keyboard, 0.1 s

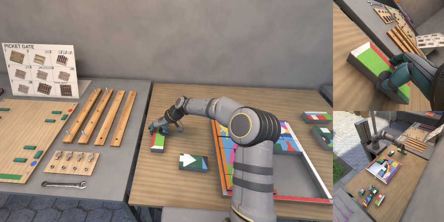R -34 639 473, -1 100 0, -99 -1 10, 52, tips 13 7 105, 18 72 105, 3 72 105. Base. Camera 669, 0 71 70, 100 0 0

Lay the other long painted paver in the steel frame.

> d8 r12 s2 e4 x15
